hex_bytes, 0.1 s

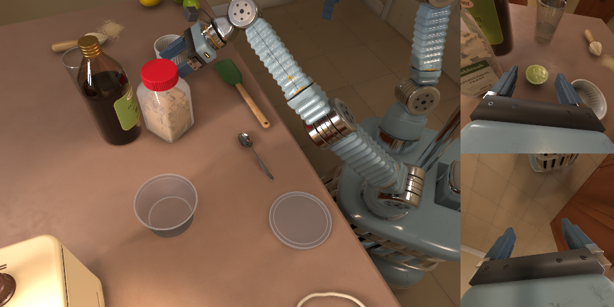R 320 606 1024, 0 100 0, -40 0 -91, 94. L -153 554 673, -84 52 -17, -20 0 98, 76. Camera 1534, 0 81 59, 100 0 0

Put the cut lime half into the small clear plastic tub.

8008008008008008000007E67FE869800800800393
